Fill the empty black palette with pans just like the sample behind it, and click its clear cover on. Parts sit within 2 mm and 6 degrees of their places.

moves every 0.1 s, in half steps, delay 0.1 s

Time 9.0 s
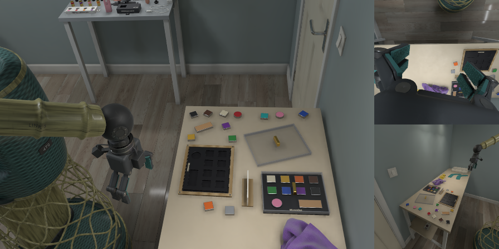C544 R444702405500600500542500591112e341593365

hold
B500500503
B502500510
B504500520
R503502503 B505500531
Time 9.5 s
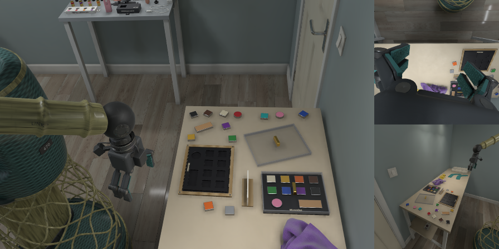C544 R445702407501600500540500592112e343593365

B507500541
R501498504 B508500550
B510501557
R502500501 B511501565
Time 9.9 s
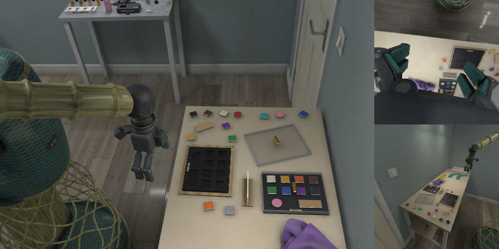C544 R458702425501600500528500596112e360593369

B512501570
B513501575
R499500502 B514501578
B514501580
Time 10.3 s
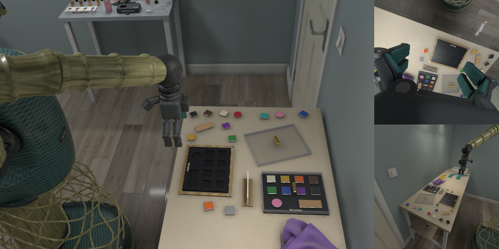C544 R473702457500600500507500600112e388593381

B514501581
R499498502 B514501581
B513501579
B513501576
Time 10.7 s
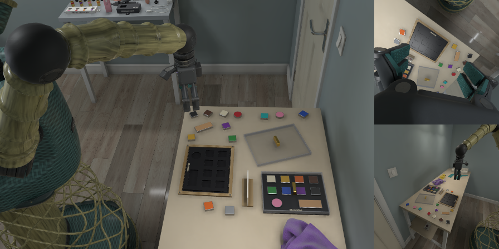C544 R482702496500600500482500598112e417593402

B512501571
B511501565
B510501558
B509501549
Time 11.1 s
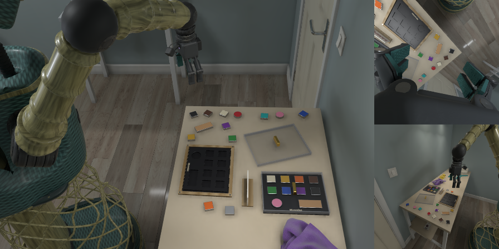C544 R481702530500600500463500593112e438593425

R500500498 B507501540
B505501531
R499498496 B504501522
B502500511
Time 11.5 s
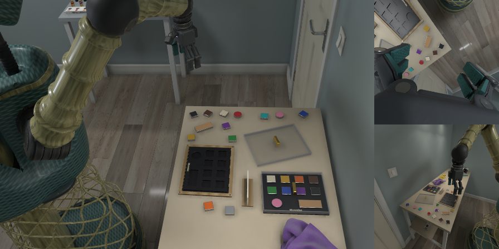C544 R478702548500600500452500588112e448593441

R501500498
hold
hold
hold
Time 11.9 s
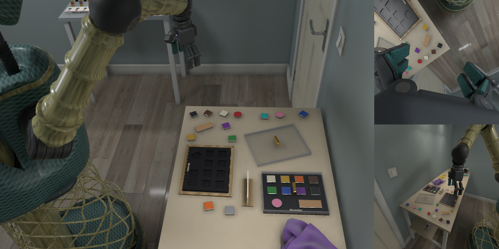C544 R478702549500600500451500587112e450593443

hold
hold
R500502500500500500460
R509520504500496500460
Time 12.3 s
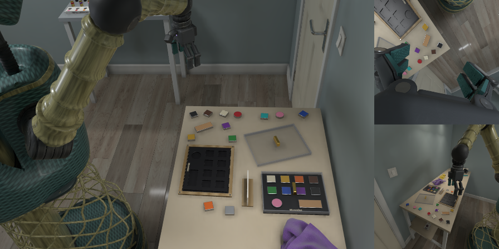C544 R478702549500600500451500587112e450593443

R522544505500492500460
R537570507500488500460
R546588509500484500468e555544530
R548598511500482500500e562554532
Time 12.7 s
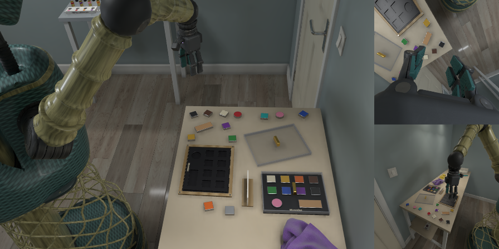C544 R484713550500600500446500584057e455597446

R549598513500484500500e558556535
R549598513500484500500e554556536
R548598511501482498500e552558534
R550598510501482498500e551560533
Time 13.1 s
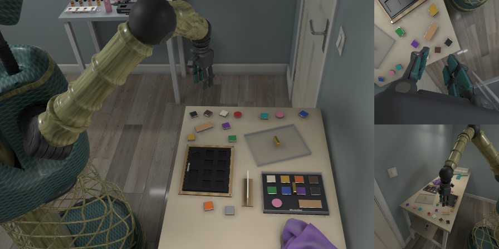C544 R494734553499600500435500576044e467609454

R550598510500482500500e549564533
R550598512500482500500e548568533
R550596512501482498500e545570532
R546586509501484498500
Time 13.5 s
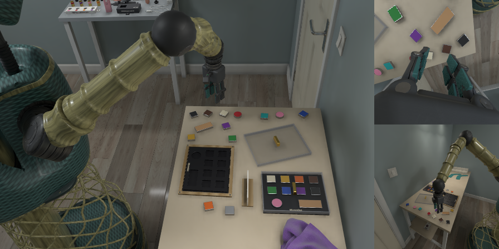C544 R505756555499600499426500567044e478623462

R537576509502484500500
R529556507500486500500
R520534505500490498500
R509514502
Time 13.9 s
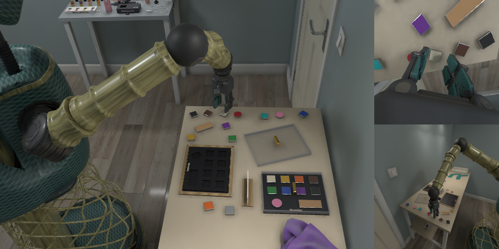C544 R513770557499600499419499558044e485636467

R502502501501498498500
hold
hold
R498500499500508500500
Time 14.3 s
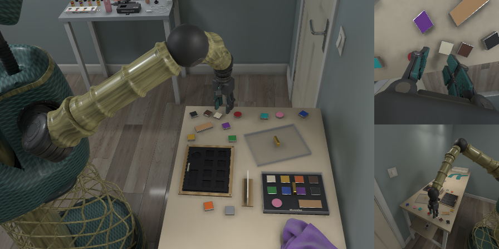C544 R513771557500600500418500557044e486637468

R496500499500518500500e498498500
R493502498500526500500
R493504498500534500500
R493502498500538500500
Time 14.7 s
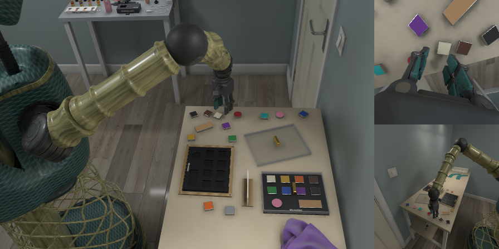C544 R512772556500600500427500568044e485636468

R493502498500538500500
R493502498500536500500
R493504496500538500500e489488515
R493502498500538500500
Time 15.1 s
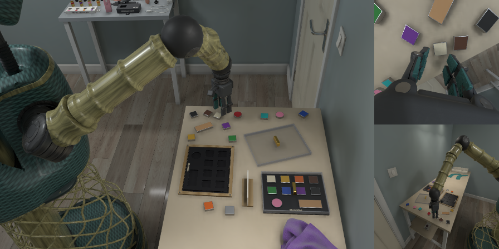C544 R511772556500600500449500586044e483632472

R493502498500538500500
R493502498500536500500
R493504498500536500500
R493504498500538500500e488488519
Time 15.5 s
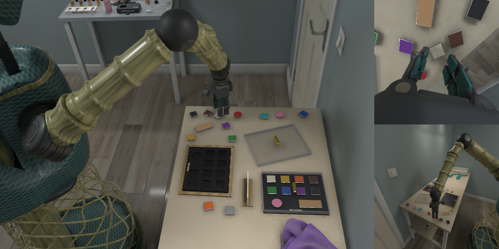C544 R510773555500600500475500597044e480629476

R493502498500538500500
R493502496500538500500
R493504496498536500500
R493504498498536500500e486490520
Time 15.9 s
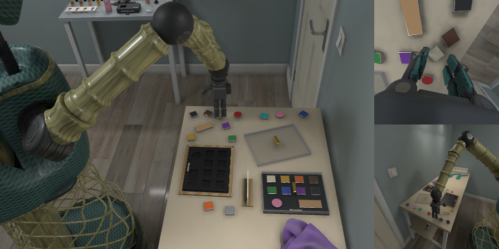C544 R508774554500600500503500600044e477626480

R494504500500538500500
R493502498500538500500
R493502496500538498500
R493502498500536498500
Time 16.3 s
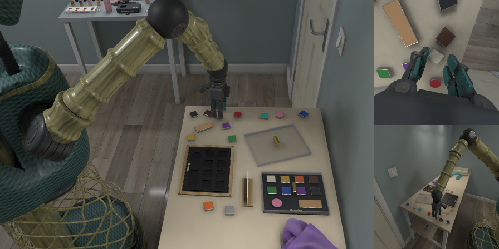C544 R507775554500600500531500595044e473624485

R495502497500536500500e488492517
R498502499500530500500
R498504499500520500500
R498512500500510500500
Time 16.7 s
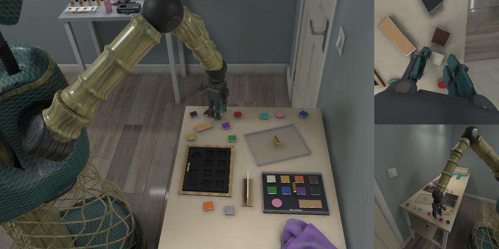C544 R506775553500600500553500585044e470622490

R498518500
R500514500
R500504500
hold
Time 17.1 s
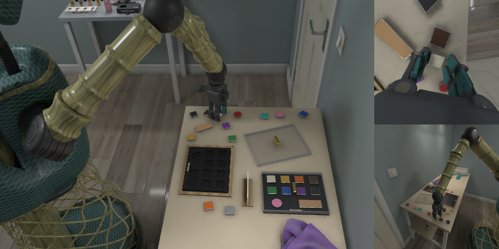C544 R506778553500600500555500583044e470623492

R498498500500500500484
R500500500
hold
hold
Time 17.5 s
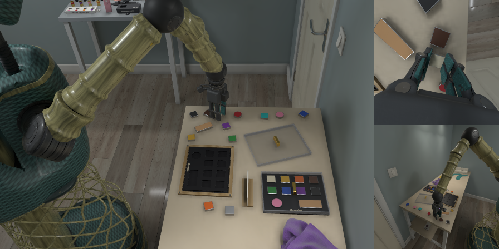C544 R506778553500600500555500583031e470623492

hold
R500500500500500500495
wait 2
R498486500
R499472496
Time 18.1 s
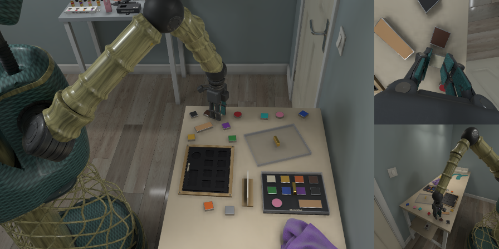C544 R506778553500600500555500583031e470623492

R500462473500494500500
R500460442500486500500e500470434
R503466413500480500500e504468410
R502478392500478502500e507474403
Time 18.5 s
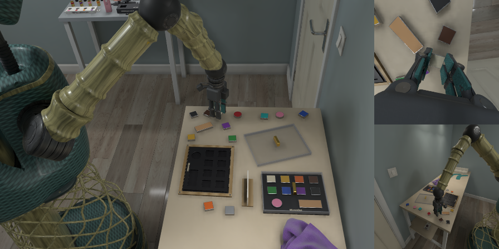C544 R506771547501600500551499586031e469617484

R501488386499476502500e506480402
R501494386498476500500e502484403
R501498386498476500500e501488405
R501500388500476500500e499492405
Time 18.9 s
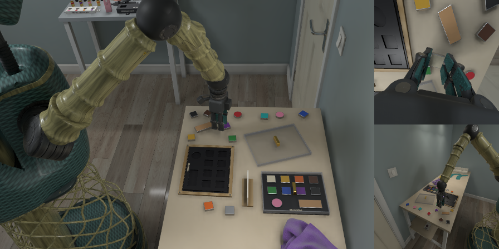C544 R507768524500600500535500594031e470613463

R501506397498476500500e501498413
R500512409498478500500e502504427
R502514434498482500500e504506450
R500514459498488500500e505508472
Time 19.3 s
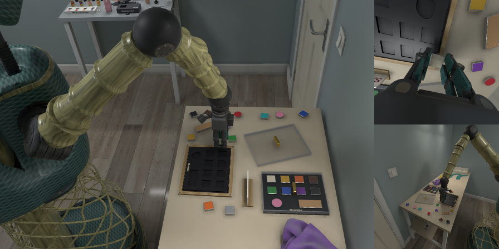C544 R507769501500600501518499598031e470612444

R500510482498494499500
hold
R500498502500500500500
hold
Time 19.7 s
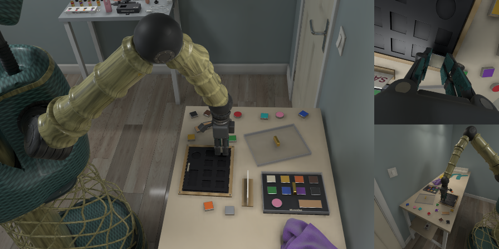C544 R508771496500600500513500599031e471613440

R500500500
R499502502
R500512502
R502524501500498500500
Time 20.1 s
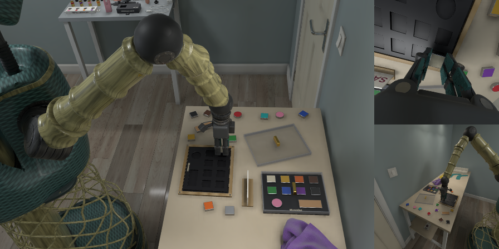C544 R508771496500600500513500599031e471613440

R502528501
R500522500500500500510
R498510500500500498505
hold
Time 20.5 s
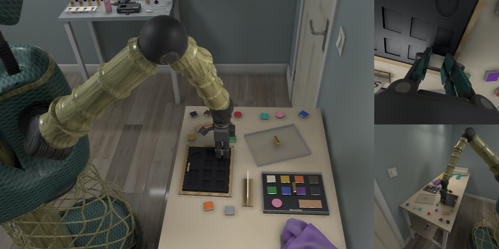C544 R508777496499600500512500599032e474616443

R500500500500500500500
hold
hold
hold
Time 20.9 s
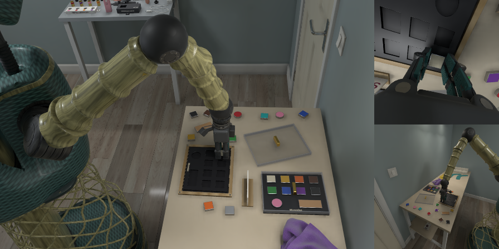C544 R508777496500600500512500599036e474616444

hold
hold
hold
hold
R500486500
